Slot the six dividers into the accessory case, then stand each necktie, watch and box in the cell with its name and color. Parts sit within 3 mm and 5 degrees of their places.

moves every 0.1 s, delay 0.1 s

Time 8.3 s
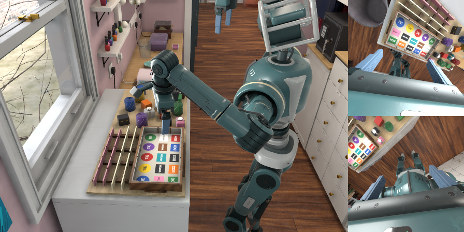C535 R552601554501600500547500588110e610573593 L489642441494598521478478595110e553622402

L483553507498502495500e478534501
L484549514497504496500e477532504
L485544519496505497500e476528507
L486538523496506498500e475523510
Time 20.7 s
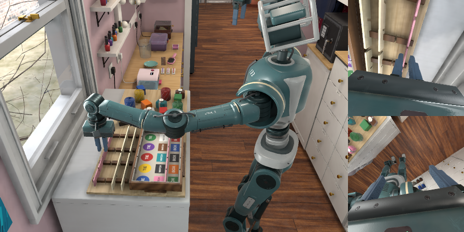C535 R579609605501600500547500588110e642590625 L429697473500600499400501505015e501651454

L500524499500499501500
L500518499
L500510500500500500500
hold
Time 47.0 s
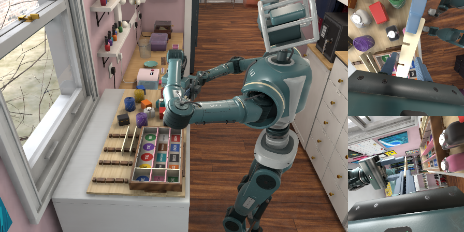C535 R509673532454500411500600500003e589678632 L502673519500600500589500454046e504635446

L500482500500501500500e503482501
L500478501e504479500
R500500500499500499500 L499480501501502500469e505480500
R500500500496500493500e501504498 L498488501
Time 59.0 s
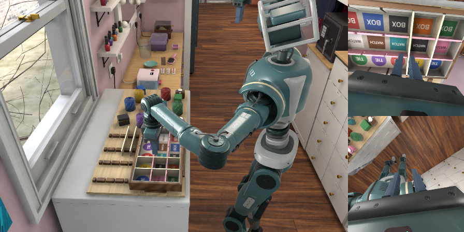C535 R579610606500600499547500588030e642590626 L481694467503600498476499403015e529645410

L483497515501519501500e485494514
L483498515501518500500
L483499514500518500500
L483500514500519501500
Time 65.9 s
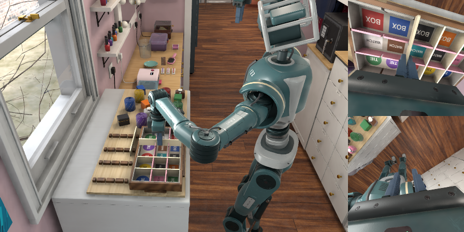C535 R579610606500600499547500588030e642590626 L486697481500600499495499400003e523644415

L501504500
L500502500
L499501500
L498501500
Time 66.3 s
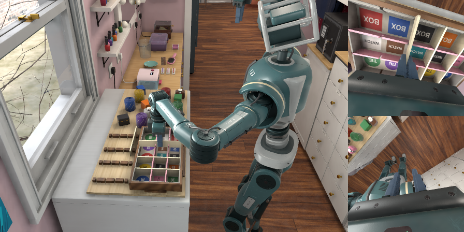C535 R579610606500600499547500588030e642590626 L486698481500600499495499400003e523644415

hold
L499501500
L500504500
L500506500
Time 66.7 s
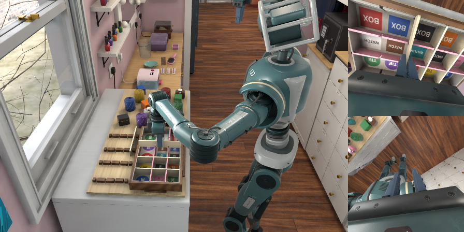C535 R580610606500600499547500588030e642590626 L485698481500600499495499400003e523644415

L500505500500500500500
hold
hold
hold
L500509500
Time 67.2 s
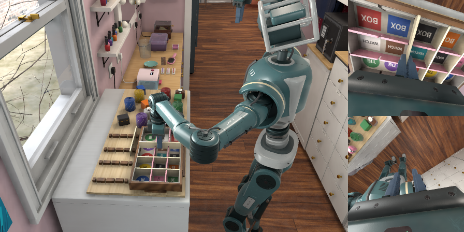C535 R579610606500600499547500588030e642590626 L485700481499600499495499400003e523645415

L500517500
L500515500
L500508500500500500512
L500503500
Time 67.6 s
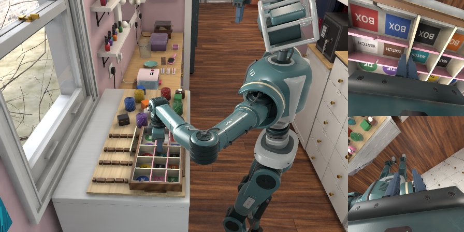C535 R579610606500600499547500588030e642590626 L485705481500600499495499400003e523646416

L500501500
hold
L500498500
L500487500
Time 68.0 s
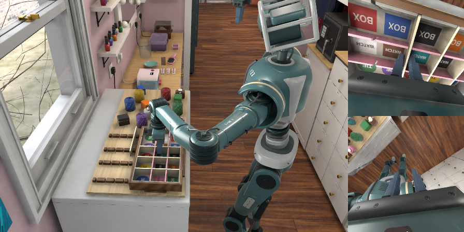C535 R579610606500600499547500588030e642590626 L485706481500600499495499400015e523646416

L500475500500499500500
L497475501500493500500
L494482503500487500500e497493504
L491489505500483500500
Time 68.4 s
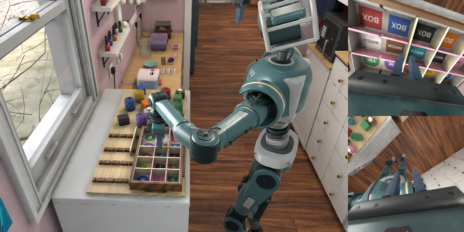C535 R579610606500600499547500588030e642590626 L485698481500600499500499400015e523645416

L489494507500482500500
L488497507500482500500
L487498507500482500500
L487498507500481500500
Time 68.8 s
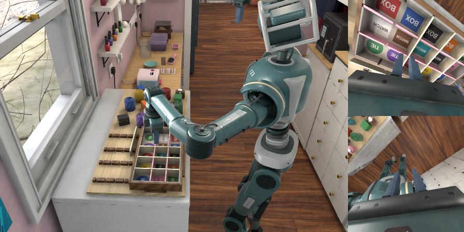C535 R579610606500600499547500588030e642590626 L481695483500600499525499403015e519643419

L487499507500481500500
L487499507500482500500
L487500507501482500500
L487500507501482500500
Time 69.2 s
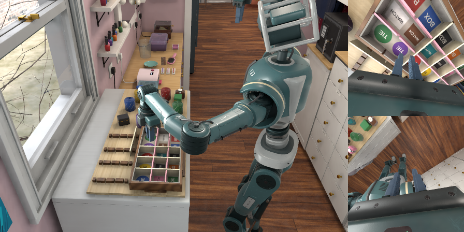C535 R579610606500600499547500588030e642590626 L475694486500600499551499414015e516642423

L487500506500482500500
L487500507500481500500
L487500507500481500500
L487500507500482500500e493495511
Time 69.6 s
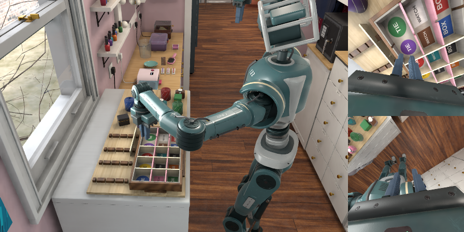C535 R579610606500600499547500588030e642590626 L469694489501600500573499431015e512642428

L487500507500482500500
L487500507500482501500
L487501507500482501500
L487502507500481500500
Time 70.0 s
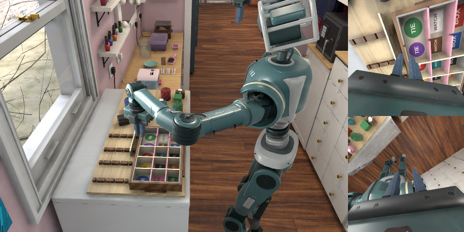C535 R579610606500600499547500588030e642590626 L464694493500600500589500454015e509641432

L487503507500482500500
L487504506500482500500
L489504506500483500500
L492504504500487500500
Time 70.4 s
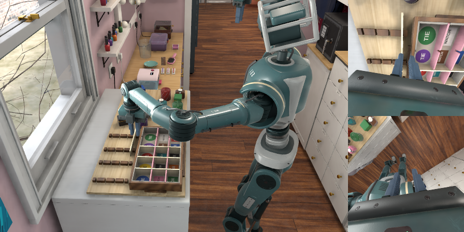C535 R579610606500600499547500588030e642590626 L458695495500600500598500480015e507641437

L496504502500491500500
L498503501500495500500
hold
hold
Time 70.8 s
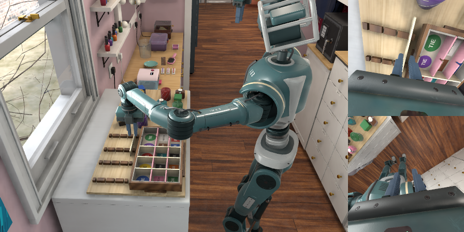C535 R579610606500600499547500588030e642590626 L456697497500600500600500495015e505642440

hold
L501512500500500501500
L501523500499500501500
L501525500
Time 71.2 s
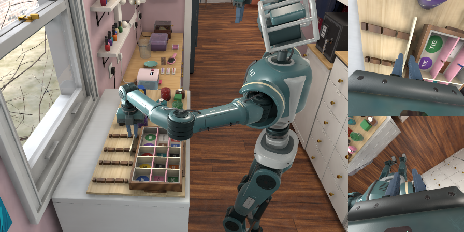C535 R579610606500600499547500588030e642590626 L456700497500600500600500495015e506642440

L500518501
L500511500
hold
hold
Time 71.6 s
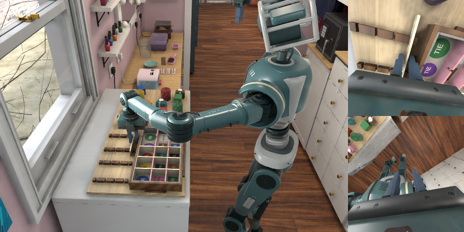C535 R579610606500600499547500588030e642590626 L456707497499600499600500495015e505645440

L500500500500500500485
hold
hold
hold
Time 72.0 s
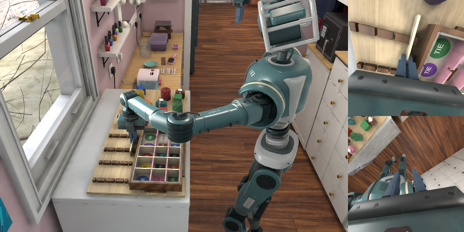C535 R579610606500600499547500588030e642590626 L456707497499600499600501495004e505645440

L500498500
L500486500
L500473500500501500500
L502470500500506500500
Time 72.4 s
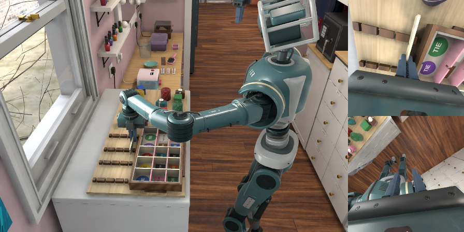C535 R579610606500600499547500588030e642590626 L456703497499600499600501495003e505645440

L503474500500511500500
L506482500500515500500
L509488500500518500500
L512492500500519500500e504494493
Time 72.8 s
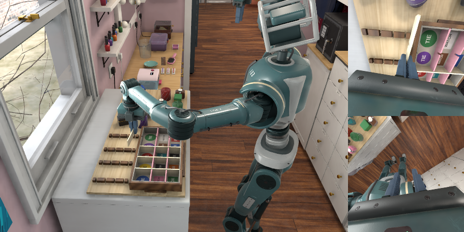C535 R579610606500600499547500588030e642590626 L458693497499600499597501477003e506641439

L513494500500519500500
L514496500500519500500
L515498500500519500500
L515499500500519499500
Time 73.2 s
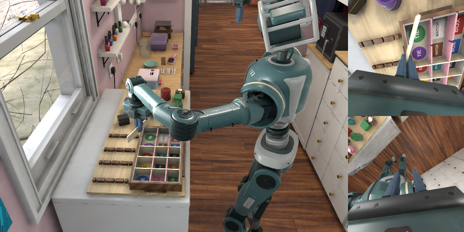C535 R579610606500600499547500588030e642590626 L464691497499600499587501450003e508640436

L515499500500519499500
L514499500500519500500
L514499500501519500500
L515500500500518500500
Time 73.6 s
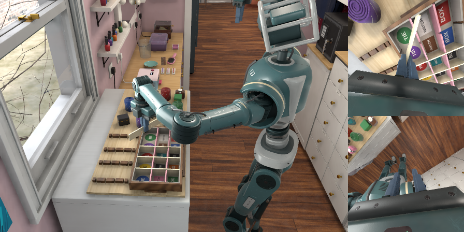C535 R579610606500600499547500588030e642590626 L470691497499600500569500428003e509640433

L515501500500518500500
L514501501500519500500
L514501501500519499500
L514501500500519500500
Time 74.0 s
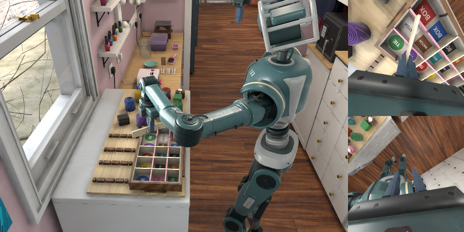C535 R579610606500600499547500588030e642590626 L476691497499600500546500411003e511641430

L515502500500519500500
L515503500500519500500
L514505500500518500500
L512507500500518500500
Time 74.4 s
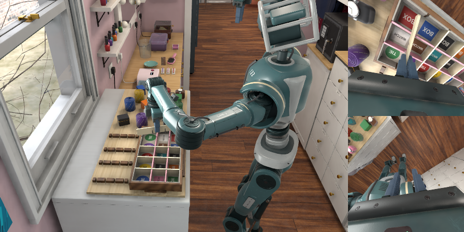C535 R579610606500600499547500588030e642590626 L483692497499600500519500402003e512641428

L510508500500517499500e502498498
L506507500500513499500e502498497
L502505500500509500500
L501504500
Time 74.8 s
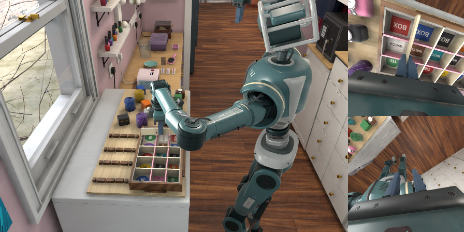C535 R579610606500600499547500588030e642590626 L486695497500600500497500400003e513641426

hold
L500500500500500500500
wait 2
L500502500
L500504500
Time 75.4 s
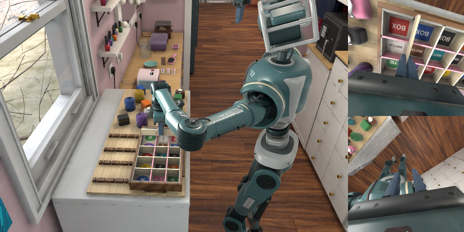C535 R579610606500600499547500588030e642590626 L486696497500600500495500400003e513642426

L500505500
L500505500
L500504500
L500502500
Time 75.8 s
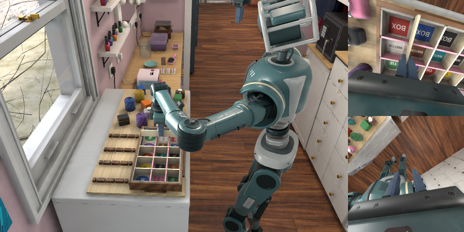C535 R579610606500600499547500588030e642590626 L486698497500600500495500400003e513642426

L499501500
L498501500
hold
L499501500
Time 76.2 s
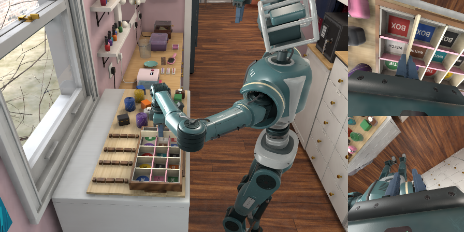C535 R579610606500600499547500588030e642590626 L486698497500600500495500400003e513643426

L500504500
L500506500
hold
L500501500
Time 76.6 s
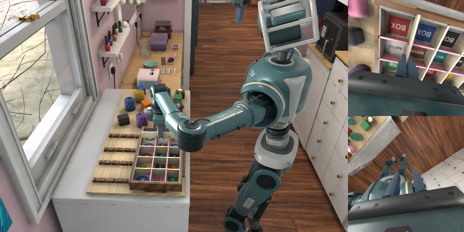C535 R579610606500600499547500588030e642590626 L486700497500600500495500400003e513643426

hold
hold
L500510500
L500518500
L500516500
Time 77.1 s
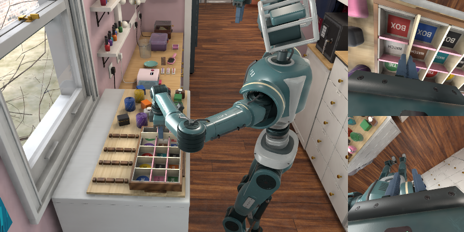C535 R579610606500600499547500588030e642590626 L486701497500600500495500400003e513644426

L500509500500500500512
hold
hold
hold
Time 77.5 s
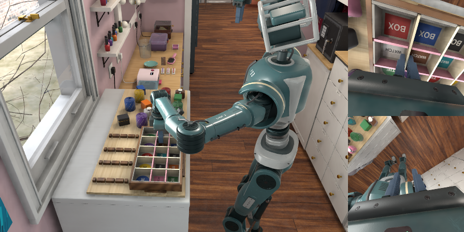C535 R579610606500600499547500588030e642590626 L486706497500600500495500400012e513645426

L500498500
L500487500
L500475500500501500500
L500466501500507500500
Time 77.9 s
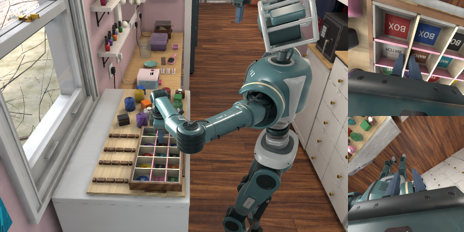C535 R579610606500600499547500588030e642590626 L486704497500600500495500400015e513644426

L498462504500513500500
L494463509500516500500
L489467515499518500539
L485474522500518500500
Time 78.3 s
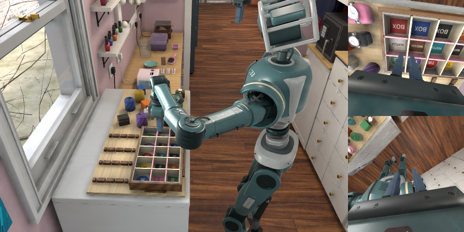C535 R579610606500600500547500588030e642590626 L485689499500600500479500402015e512641428

L481482527500518500500e485487529
L479491530500518500500
L478496531500518500500
L478499532500518500500
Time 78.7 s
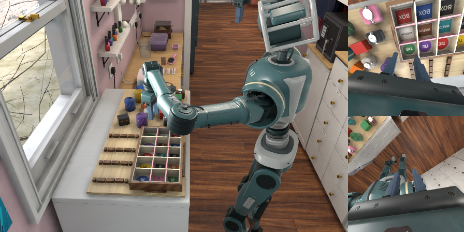C535 R579610606500600500547500588030e642590626 L477680510500600500453500412045e506636441

L477500532500518501500
L477501532501518501500
L478501532501518500500
L478500532500518500500
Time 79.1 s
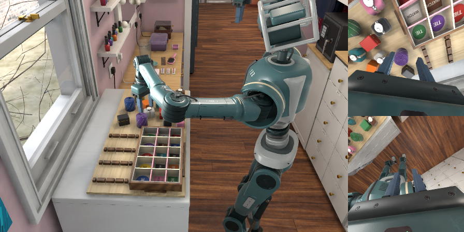C535 R579610606500600500547500588030e642590626 L468680524500600499431500427054e501635456

L478501531500518501500
L478503531501517501500
L479504529501516501500
L483506522500514501500
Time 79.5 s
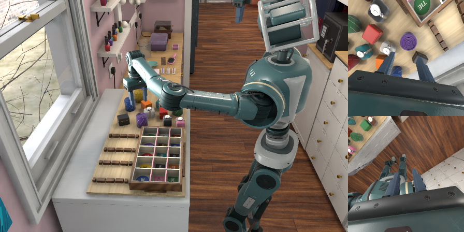C535 R579610606500600500547500588030e642590626 L459681537501600500415500448054e499635475

L489508514500510501500
L495506507500505501500
L498502502
hold
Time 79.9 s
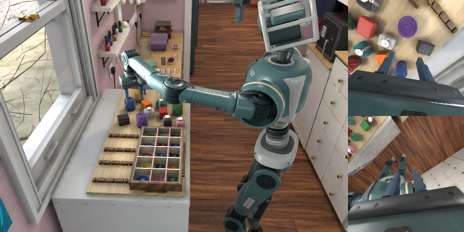C535 R579610606500600500547500588030e642590626 L454683544500600499408500462054e500636486

hold
hold
B501497500
B504493500
B507487500
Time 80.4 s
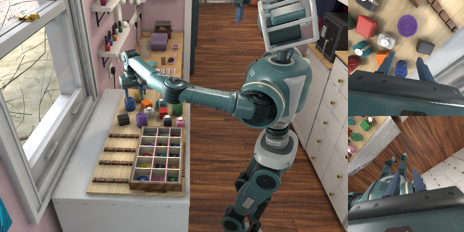C535 R579609606500600500547500588030e642590626 L454683545500600500408500462054e500636486

B510482500
B512477500
B514473500
B515470500
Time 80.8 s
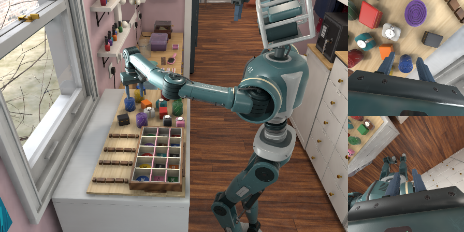C535 R579610616500600500547500588030e642590634 L454683555500600500408500462054e500636494

B517468500
B518465500
B519464500
B519463500
